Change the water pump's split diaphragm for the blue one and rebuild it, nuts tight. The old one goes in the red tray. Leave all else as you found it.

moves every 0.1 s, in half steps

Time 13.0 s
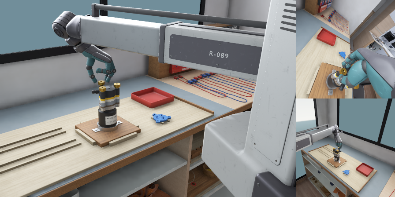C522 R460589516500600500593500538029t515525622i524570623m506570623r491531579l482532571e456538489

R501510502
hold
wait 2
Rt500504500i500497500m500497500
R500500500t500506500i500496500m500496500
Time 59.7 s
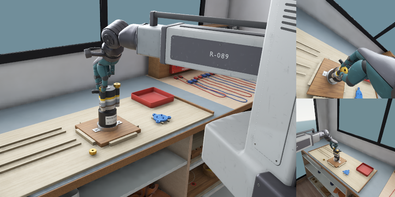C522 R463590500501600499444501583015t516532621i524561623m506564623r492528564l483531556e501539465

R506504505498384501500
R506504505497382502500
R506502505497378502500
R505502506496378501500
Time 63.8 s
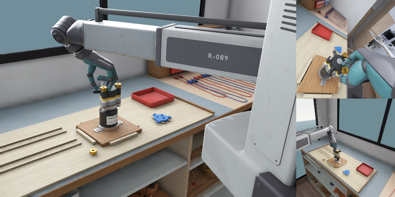C522 R463590501500600500593500537026t515527622i524567623m507569623r491531578l482532570e460539475

R504500502499498498500t500504500i500494499
R501500502500496500500t500504500i500498500
R501500502500494500500t500502499i500497499m500497499
R501500502500494500500t501506497i499495499m500495498r500499497l501500498
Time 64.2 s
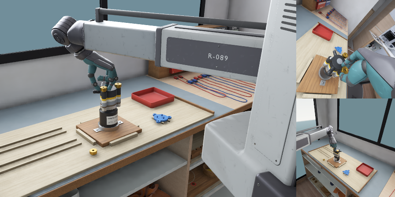C522 R463590501500600500592500540020t515531622i524564623m506569623r491531578l482532570e461539475

R501500502498492501500t501505498i499496499r500499496l501499496
R501500502498486501500t501506498r500499496l502499496
R501498502500458500500t500507498i499496499r500499496l502499496
R500500500500416500500t500508498i499495499m500495499r500499496l501500496
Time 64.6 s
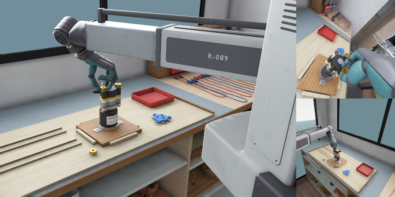C522 R463590501500600500584500553017t516532621i523562623m506567622r492530574l483531565e463539471

R502500499500388500500r500499496l501499496
R503500500500380500500t500509497m500494498r500499496l501499496
R504500502500380500500t499510496i500495499m499494498r500499496l501500497
R506500501498378501500t498512496r500499496l500500498
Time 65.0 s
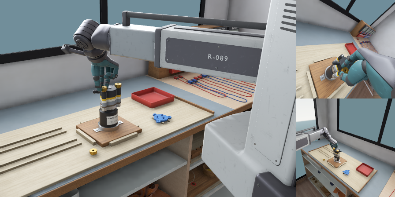C522 R463590500501600499517501599015t518533621i523560622m506565622r492529570l484530560e483539461

R506500501498378501500r500499496l500500498
R507500503500378503500t496511496r500499496l500500498
R508502504500380503500r500500496l500501499
R506502505500382503500t495510496l500501499
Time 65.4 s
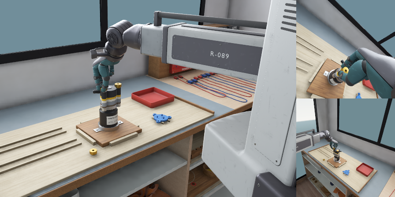C522 R463590499501600499435501576013t518534621i524559622m505565622r492528566l483530557e503539467

R506502508498382501500t494510496
R504502509497382502500
R503500510497380502500r500501498
R503500510497378502500
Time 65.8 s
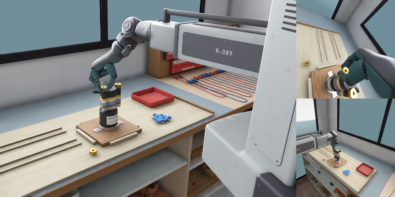C522 R464590499501600501400501500013t518534621i524559622m505565622r492528565l483531557e508539485

R500500510497378502500t493510496i499498500m501496499r500501498
R498500511496378501500
R498500511497378500500
R497500510497378500500
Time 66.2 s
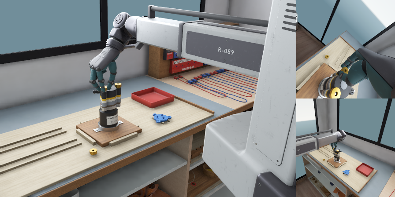C522 R465590500500600501437501423014t518533621i524559622m506565622r492529564l483531556e496539505

R494498509496404498500t492511496
R493498507496450498500
hold
hold
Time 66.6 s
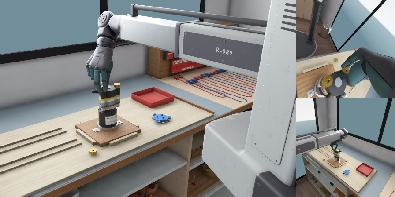C522 R464590500500600500476500403014t515534621i524560622m507566623r492529564l483531556e485539511

R498500504500506500500t496507497i499498499m500495498
R497500502500518500500t499503499i500499500m500498499r500500499
R498500501500558500500t501500500i500501500m500501500r500500501
R498500501500598500500t501500500r499500500
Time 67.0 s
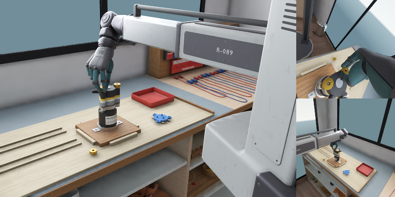C522 R464590500500600500458501409016t515532621i524561623m507567622r492529565l483531556e489539509

R498500501500618500500t500500499i500501500m500501500r500500499
R500500500501624502500t500499500m500501500r500500499
R501500502501624502500t500498500i499502501m500503500
R501500502501624502500t500497500i499503500
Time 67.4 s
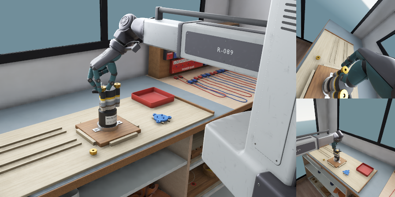C522 R464590500501600499403501474020t514530621i525563623m507569623r492529565l483531557e506539493

R500500503504620502500i499503500
R500500503504618502500t500499500i499502500
R500500503503616500500m500499500
R500498503503612500500i500499500m500498500
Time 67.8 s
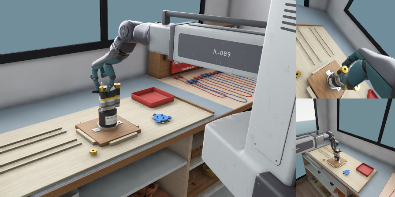C522 R463590500500600499418501557025t514528621i523567623m507571623r492529565l483531557e507539472

R500498503503616500500m500497500
R500498503504620499500r500500501
R499498506503622498500i500500499r500500502l500500502
R499498506503624498500r500500502
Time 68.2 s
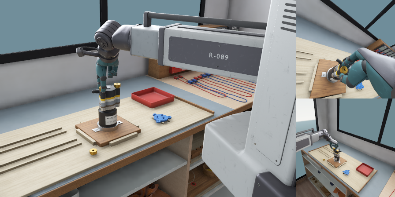C522 R463590500499600499489501599023t514529621i524566623m507568623r492529566l483531557e492539461

R501498504502624499500i500501500r500500502l500500502
R501498504500624497500l500500502
R501500504499624496500
R501500504498624497500t501499500i500503499r499500503l500500504
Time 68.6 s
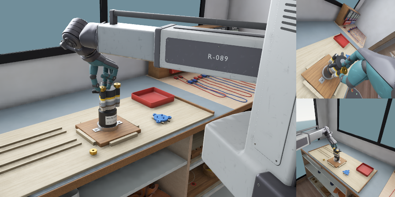C522 R463590501498600500571501570024t514528621i524567623m507568623r492529568l483531559e469539467

R502498503498588497500
R502498503498542497500r500501503l500500503
Ri500501500r500501503l500500504
Rr500501503l500500505
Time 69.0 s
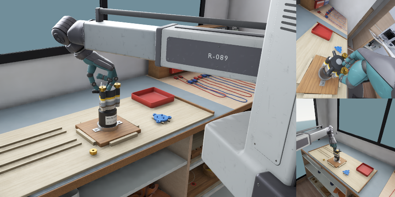C522 R463590501499600500593501537026t515527621i524569623m507568623r492530572l483531563e461539475

Rt500499501i500502500r499502506l500502508
Rt500502501i500499500m499496500
R501500502499498498500t500503501i500496500m499495500
Rt500505500i500493500m500495500
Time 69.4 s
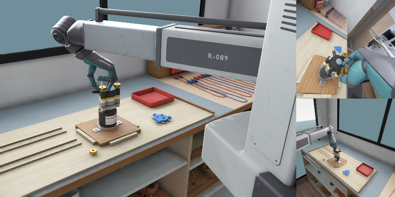C522 R463590501500600500593500538023t515528622i524569623m506565623r491532578l482532570e460539475

R501500502500496500500t500505500i500496500m500496500
R502500503500494500500t500500499i500496500m501500500
R502498503500494500500t500503499i500501500m500498499
R501500502500492500500t501509497i499498499m500495498r500499497l500500499
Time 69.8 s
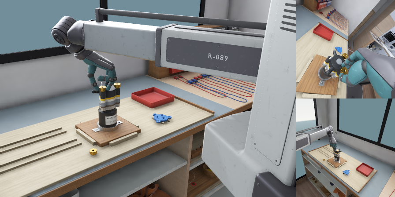C522 R463590501500600500591500541020t515529622i524564623m507564623r491532579l482532570e461539475

R501500502500486500500t501515495i499495498m499493497r500499496l501499496
R501500502498454501500t501516495i499494498m499492497l502499496
R501500502498412501500r500499496l502500496
R503498500500386500500m500492497r500499496l502500496
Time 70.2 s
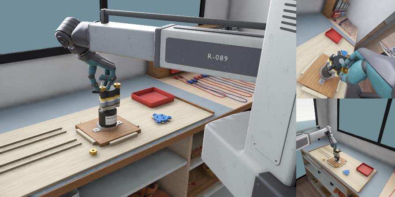C522 R463591501500600499572501569016t516532622i523562622m506563623r491531575l483531566e467539468

R504500502500380500500r500499496l501499496
R504500502500378500500t499514495r500499496l501499496
R506500501500378503500t498514495r500499496l500499496
R506502501500378503500
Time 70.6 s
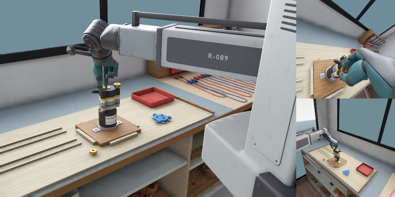C522 R463590500501600499493501600016t517532622i523562622m506563622r491530571l484530560e489539461

R506502501498378501500r500499496l500500498
R506502501498380501500t497513495r500499496l500501498
R507502503500382503500
R505502504500382503500m500491497r500500496
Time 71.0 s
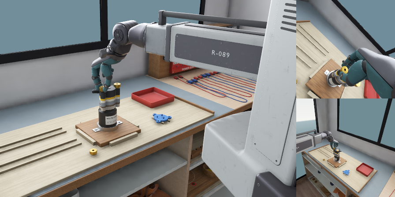C522 R463590500501600500419501559016t517533621i523563622m506564623r492528567l483531557e506539471

R505502504497380502500t496511496i499494499
R505502504496378501500
R505502504496378501500
R504502505496378501500
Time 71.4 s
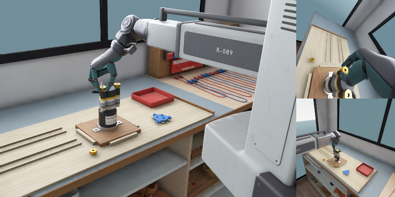C522 R463590500501600501403501476016t515533621i523562622m506565623r492529565l483531557e506539492

R505502506496378501500
R505500506497378500500
R503500508497378500500
R502500506496408498500
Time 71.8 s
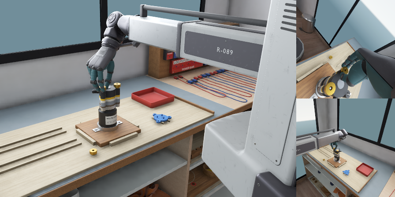C522 R464590500499600501457500410016t514532621i523562622m507565623r492529565l483531557e490539509

R501500504496456498500t500512496i500496499m499489496r500500497
hold
hold
R502500503502506499500t500508497i499497499m500493497r500500499
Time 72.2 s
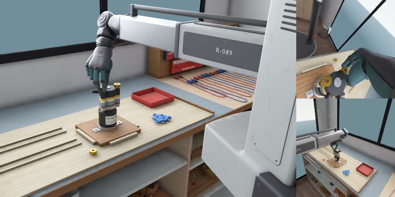C522 R464590500499600499475499403016t514532621i524562622m506565623r492528564l483531556e484539511

R501500502502518499500t500502499i500499500m500498499r500501500
R501502502500556500500t500499500i500501500m501500500r500500501l500500501
R501502502500598500500m500501500l500500501
R503500500500618500500t500499500i500501500l500500499
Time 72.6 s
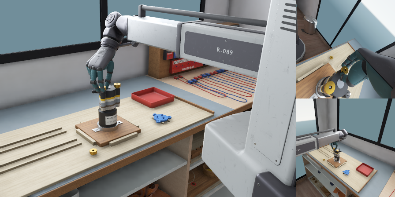C522 R464590500501600500441500420019t514531621i524563623m506567624r492529566l483531557e494539507

R502500499501624502500i500501500m500500499r500500499l500500499
R500500500501624502500t500497500i499503500m500502500
R501500502503624500500m500503500
R500498503504622502500l500500501
